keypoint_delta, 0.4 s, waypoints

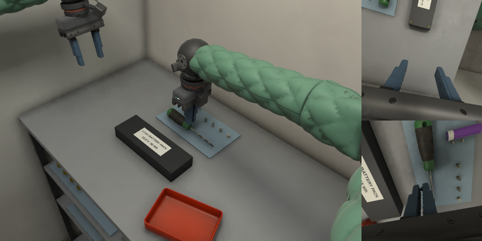R 50 619 699, 0 100 0, 70 0 72, 6. L -235 470 779, 15 98 -13, -70 1 -72, 52. Base. Camera 698, 2 67 74, 100 -4 0

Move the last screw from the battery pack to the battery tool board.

R607515501504500503496500495 L501499500 B500500500
